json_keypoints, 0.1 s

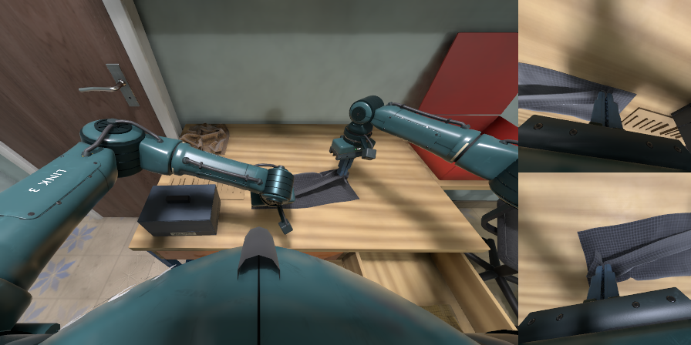R 509 -275 845, -11 -2 -99, -22 97 1, 2. L 418 -31 804, 39 4 -92, -10 99 -1, 2. Base. Head 0 49. Camera 107 0 1297, 66 0 -75, 0 -100 0
{"right": {"points": [521.5, -272.8, 964.3, 511.1, -285.7, 844.9, 506.1, -263.8, 845.1]}, "left": {"points": [370.4, -35.0, 914.3, 416.6, -19.6, 804.1, 418.9, -41.7, 804.2]}, "base": [0.0, 0.0, 0.000], "head": [-0.001, 0.851]}

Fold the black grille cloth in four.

{"right": {"points": [515.7, -278.2, 952.5, 505.4, -290.6, 833.2, 500.9, -271.2, 833.2]}, "left": {"points": [369.8, -34.5, 913.6, 415.7, -19.5, 803.3, 417.8, -39.4, 803.3]}}
